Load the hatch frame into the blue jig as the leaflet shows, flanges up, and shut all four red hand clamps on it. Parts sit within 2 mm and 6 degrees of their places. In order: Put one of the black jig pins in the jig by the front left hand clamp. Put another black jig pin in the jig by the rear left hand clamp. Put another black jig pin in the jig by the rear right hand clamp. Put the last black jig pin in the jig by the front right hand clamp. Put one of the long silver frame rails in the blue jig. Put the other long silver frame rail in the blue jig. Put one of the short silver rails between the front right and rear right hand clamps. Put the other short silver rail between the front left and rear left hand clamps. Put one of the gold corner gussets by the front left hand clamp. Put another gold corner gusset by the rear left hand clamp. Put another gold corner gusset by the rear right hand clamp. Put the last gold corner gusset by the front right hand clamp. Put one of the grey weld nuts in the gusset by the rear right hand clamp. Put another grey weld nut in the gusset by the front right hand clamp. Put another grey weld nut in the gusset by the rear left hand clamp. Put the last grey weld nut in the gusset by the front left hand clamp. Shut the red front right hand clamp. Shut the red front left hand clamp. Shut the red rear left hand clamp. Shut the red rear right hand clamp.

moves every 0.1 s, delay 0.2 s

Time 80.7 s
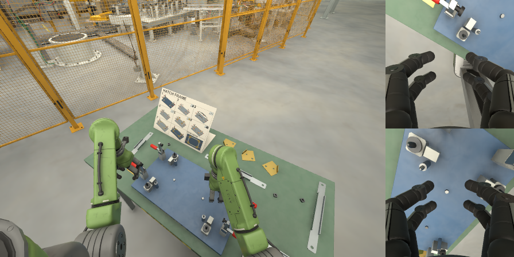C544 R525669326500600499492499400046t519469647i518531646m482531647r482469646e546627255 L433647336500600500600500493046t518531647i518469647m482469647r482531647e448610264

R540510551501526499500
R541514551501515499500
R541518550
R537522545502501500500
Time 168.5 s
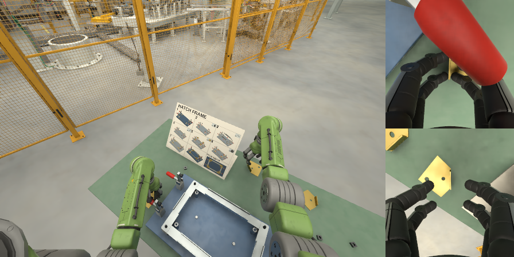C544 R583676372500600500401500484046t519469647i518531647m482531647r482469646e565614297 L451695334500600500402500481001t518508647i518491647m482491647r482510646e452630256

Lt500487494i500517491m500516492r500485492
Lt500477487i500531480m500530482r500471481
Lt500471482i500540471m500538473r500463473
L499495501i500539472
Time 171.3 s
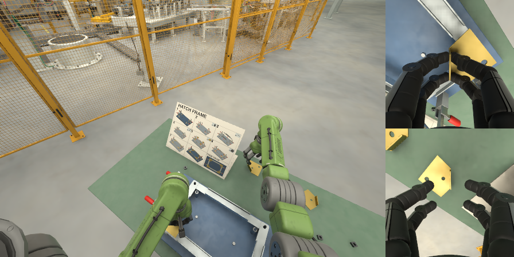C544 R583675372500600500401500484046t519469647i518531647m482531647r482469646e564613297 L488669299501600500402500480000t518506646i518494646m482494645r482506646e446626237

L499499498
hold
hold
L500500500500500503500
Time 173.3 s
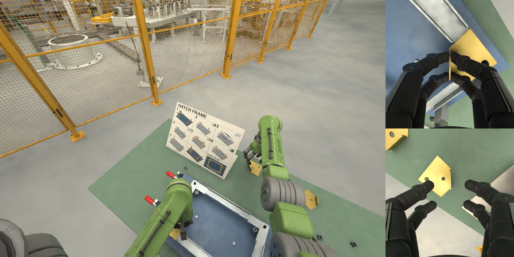C544 R583675372500600500401500484046t519469647i518531647m482531647r482469646e565613297 L488678299497600499402496482000t518506646i518494646m482494645r482506646e446629237

R499506499t500506500i500494500m500494500r500505500 L500500500t500485492i500521488m500519490r500479488
R499514499501500500500t500511500i500488500m500489500r500511500 Lt500501500i500501500m500501500r500499500
R500521499t500512500i500488500m500488500r500512500 L500500499i500499500m500499500r500501500
R500522500t500502499i500496499m500497499r500503499 Lt500501500i500499500m500499500r500501500
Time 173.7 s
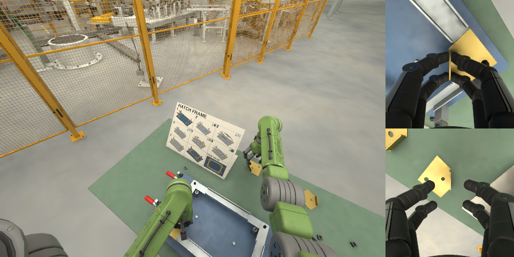C544 R583676372500600500401500484044t519470647i518530647m482530647r482470646e565613297 L488678299497600499402497482000t518506646i518494646m482494646r482507646e446629237

R500519500t500508497i500488496m500488496r500511496 Lt500501499i500499499m500498499r500501499
R499513500t500503500i500497500m500497500r500503500 Lt500502499i500498499m500498499r500501499
R500506499t500506499i500492498m500492498r500508498 Lt500508500i500491500m500491500r500508500
Rt500510497i500485494m500485495r500515495 L499499499t500508500m500492501r500509500
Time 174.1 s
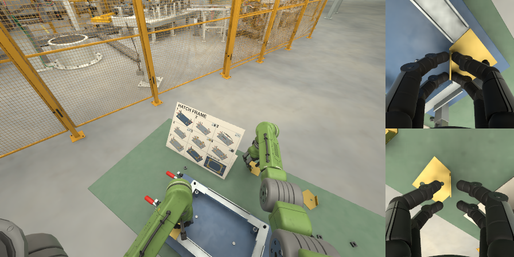C544 R583686373500600500401500484017t519483645i518516645m482516645r482483644e565616297 L488678299497600499402497482002t518509646i518491646m482492646r482510646e446629237

Rt500499501i500501501m500501501r500498501 L499492499500499500500r500506500
R499499498i500507503m500507503r500494503 L500483500500498500500t500501500i500498500r500502500
L500474506500490500500
L498468514500481500500
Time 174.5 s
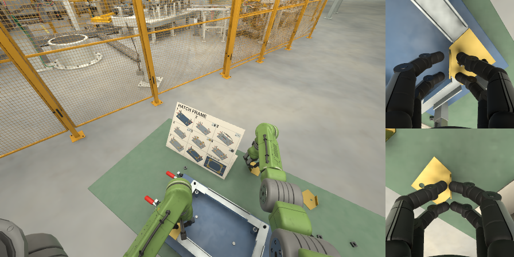C544 R583687373500600501401500484006t519487645i518509644m482510644r482489644e565616297 L488676299497600499402497481018t518517646i518483647m482484646r482517646e446629237

L495465524500470500500
L491466531500462500500
L487471535500456500500e514479525
Ri500501500 L484478535501455500500e512488526
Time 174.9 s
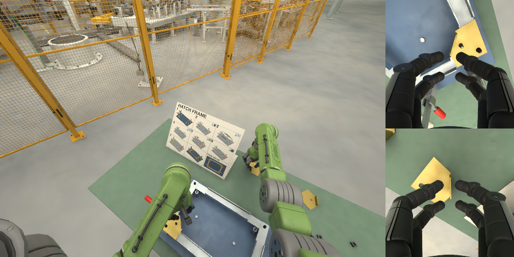C544 R583687373500600501401500484017t519483647i518516646m482517646r482484646e564616297 L487664306497600498413497452017t518517646i518483646m482484646r482517646e450622242

L480483534501454500500e509493525
R499499499500501500500 L478487533502453500500e506496525
L476488531502453500500e503496524
L474490528501453501500e501495523
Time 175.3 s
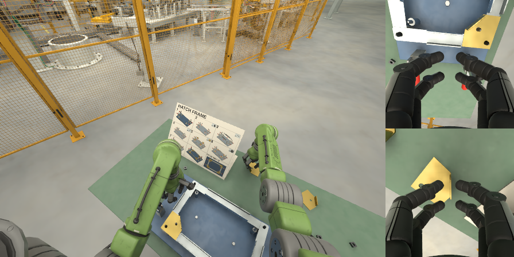C544 R583688372500600500401500484018t519483647i518517646m482517646r482484646e564616297 L481657319499600497452497412017t518517646i518483646m482484646r482517646e454616252

L472490526501453501500e499496522
L471492525502453501500
L469493525502454501500
L467492525502454501500e495493520
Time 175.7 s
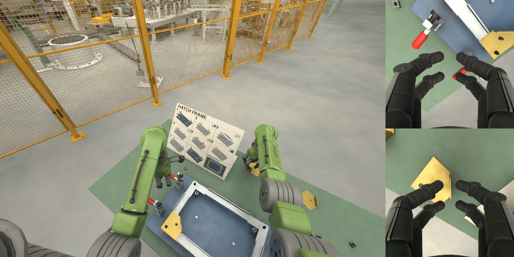C544 R583688372500600501401500485018t519483647i518517646m482517646r482484646e564616297 L471653331501600497517497401017t518517646i518483646m482484646r482517646e455614261

L466492525501455501500e494495523
L465493525501456501500
L466493525501460501500
L468495523501466501500
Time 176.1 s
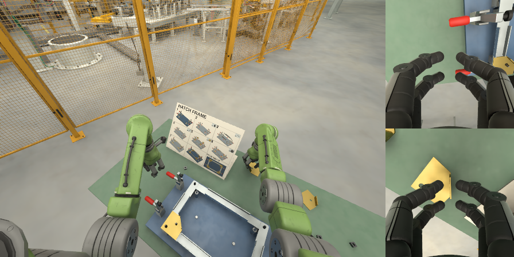C544 R583687372500600501401500485018t519483647i518517646m482517646r482484646e564617297 L456649344501600498579498438017t518517646i518483646m482484646r482517646e453610270

L473495520501474501500
L478496516501480501500
L484496512502487501500
L489498507501492501500
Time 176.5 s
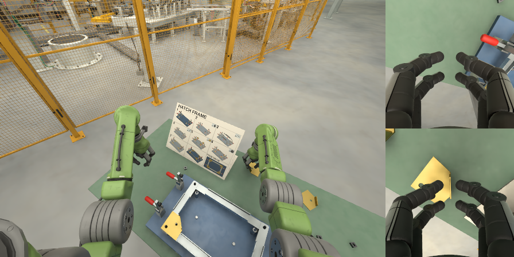C544 R583688372500600500401500485018t519483647i518517646m482517646r482484646e565616297 L444648353501600499598499479017t518517646i518483646m482484646r482517646e449606278

L495499503
hold
hold
L500499498
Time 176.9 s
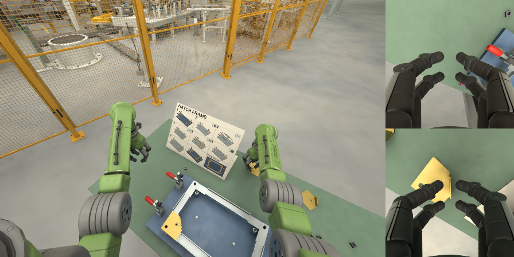C544 R583688372500600500401500485018t519483647i518517646m482517646r482484646e565616297 L440647356500600499599500489017t518517646i518483646m482484646r482517646e448604282

R500500499
R499506499
R499512499
R499515499
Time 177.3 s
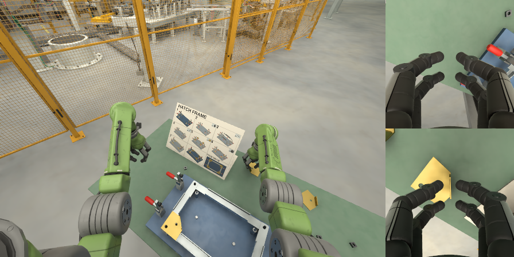C544 R583688372500600500401500485018t519483647i518517646m482517646r482484646e565616297 L440647356500600500599500489017t518517646i518483646m482484646r482517646e448604282

R500515499
R500512499
R500507499
hold
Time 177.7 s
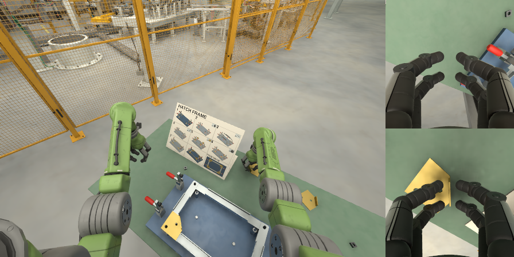C544 R582694372500600500401500485018t519483647i518517646m482517646r482484646e565617298 L440647356500600500599500489017t518517646i518483646m482484646r482517646e448604282

hold
hold
hold
hold
hold
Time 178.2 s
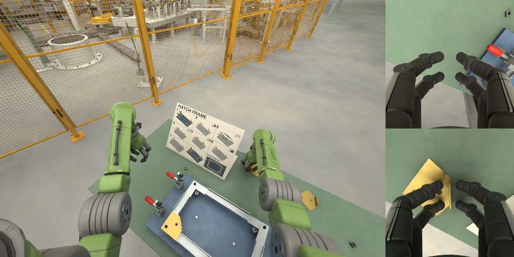C544 R582696372500600500401500485018t519483647i518517646m482517646r482484646e565617298 L440647356500600500599500489017t518517646i518483646m482484646r482517646e448604282

hold
R500498498t500505500i500496500m500496500r500504500
hold
Rt500505500i500496500m500495500r500504500
Rt500505500i500495500m500495500r500504500
Rt500505500m500495500r500504500
Rt500505500i500495500m500495500r500504500
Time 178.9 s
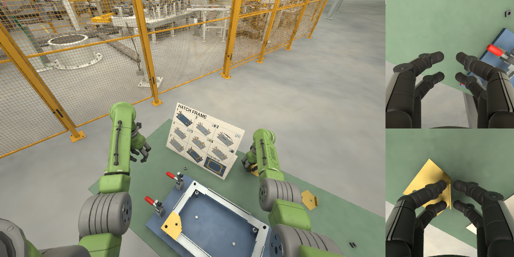C544 R583696372500600500401500485010t519488647i518514646m482513646r482487646e565617298 L440647356500600500599500489017t518517646i518483646m482484646r482517646e448604282

Rt499505500i500495500m500495500r500504500
Rt499500500i500495500m500499500r500504500
Ri500500499m500501499r500505500
Rt500512494i500485492m500484492r500514493
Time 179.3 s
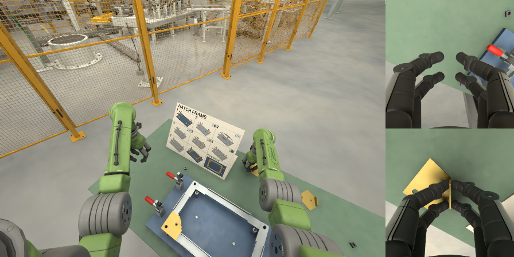C544 R583695372500600500401500485000t518493647i518509647m482509647r482492647e565617298 L440647356500600500599500489017t518517646i518483646m482484646r482517646e448604282

Rt500523487i500471482m500470482r500527483
Rt500529481i500462473m500460472r500536473
R498495498t500528482r500535474
R496488495
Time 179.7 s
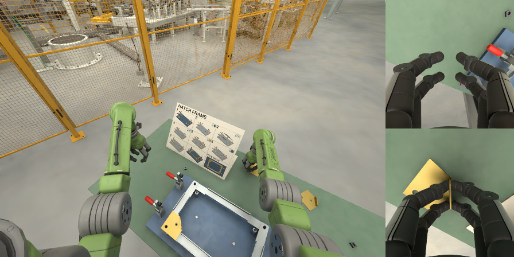C544 R582696372500600500401500485000t518495646i518508646m482507646r482494646e565617298 L440647356500600500599500489017t518517646i518483646m482484646r482517646e448604282

R490478490m500462474
R482469483
R473464474500499500500
R466464466499497500500
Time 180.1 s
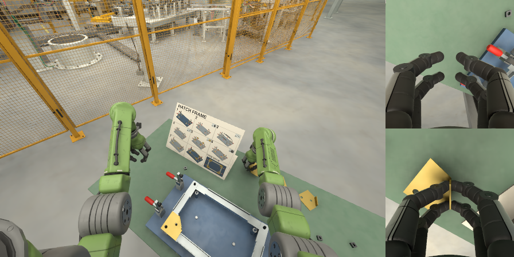C544 R581691370500600501401500485000t518495646i518507646m482507646r482494646e563619295 L440647356500600499599500489017t518517646i518483646m482484646r482517646e448604282

R461469461499490500500e482511467
R458475459499481500500
R456479461498472500500
R455479465498466500500
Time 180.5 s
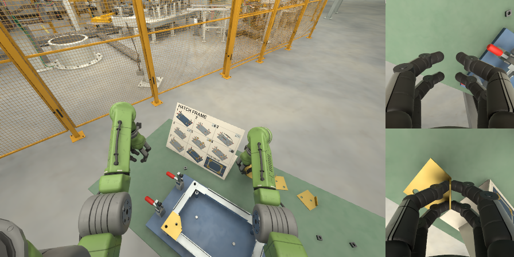C544 R566676357501600502403501476000t518495646i518507646m482507646r482494646e557623281 L440647356500600499599500489017t518517646i518483646m482484646r482517646e448604282

R454479470498463501500
R454479474499461501500
R453481476499460500500
R451485477499459500500
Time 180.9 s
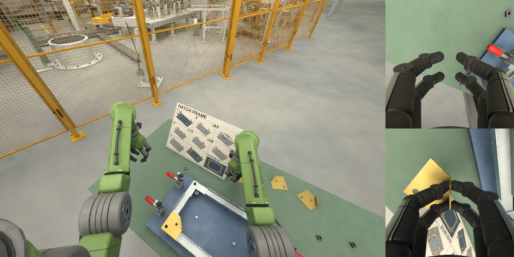C544 R550669344501600501420501440000t518495646i518507646m482507646r482494646e550625269 L440647356500600499599500489017t518517646i518483646m482484646r482517646e448604282

R449489478499460500500
R448493479499461500500
R449499479499464500500
R453506481499470501500
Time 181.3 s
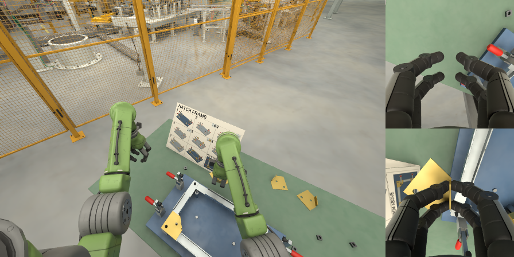C544 R528662334501600501471501404000t518495646i518507646m482507646r482494646e545624263 L440647356500600499599500489017t518517646i518483646m482484646r482517646e448604282

R462511485499476501500
R472516488499483501500
R483517492500488501500
R492514496500493501500
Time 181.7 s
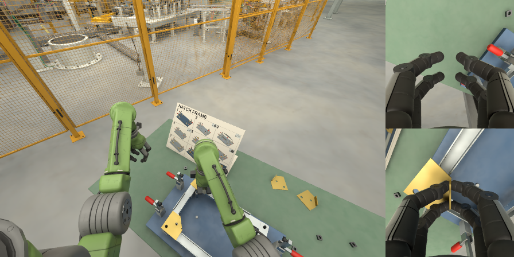C544 R510665328501600500511500401000t518495646i518507646m482507646r482494646e541626261 L440647357500600500599500489017t518517646i518483646m482484646r482517646e448604282

R497509498500496501500
hold
hold
R501499499501500500500t501527483m499463474r499536473
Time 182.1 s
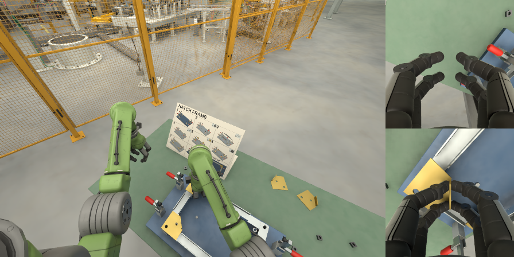C544 R507671326500600500520500402000t518495646i518507646m482506646r482494646e540629260 L440647356500600500599500489017t518517646i518483646m482484646r482517646e448604282

hold
hold
R501502498502499501500
R501506499504498501500
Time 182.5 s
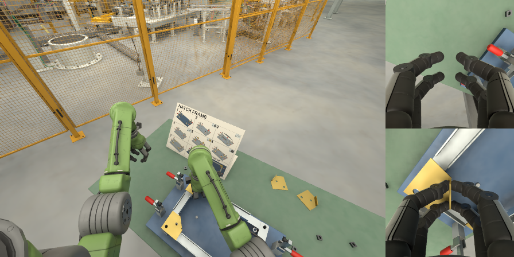C544 R507671327500600500520500402000t519495646i518507646m482507646r482494646e540630260 L440647356500600500599500489017t518517646i518483646m482484646r482517646e448604282

R501508499
R500507499
R500506499
R500506499
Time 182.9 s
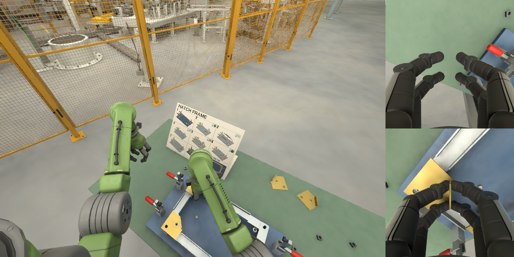C544 R507674327499600504522504403000t519495646i518507646m482507646r482494646e541632258 L440647357500600500599500489017t518517646i518483646m482484646r482517646e448604282

R501506499
R501507499
R501506499
R501505499
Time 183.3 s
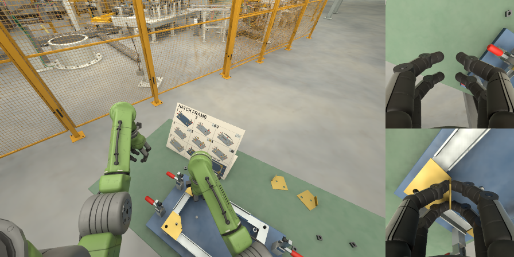C544 R507677327499600503522504403000t519495646i518507646m482507646r482494646e541633258 L440647357500600500599500489017t518517646i518483646m482484646r482517646e448604282

R501504499
R501502499
hold
R501500499
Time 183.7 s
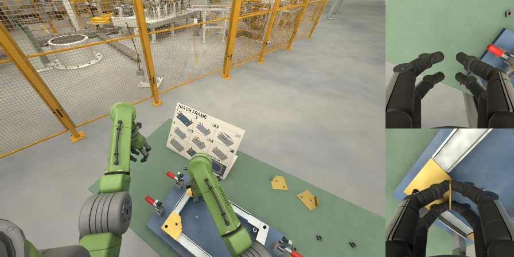C544 R507679327499600503522504403000t519495646i518507646m482507646r482494646e541634257 L440647357500600500599500489017t518517646i518483646m482484646r482517646e448604282

hold
hold
R501500499t500520488i499470482m499470482r499529481
Rt500507497i500489495m500489495r500511495
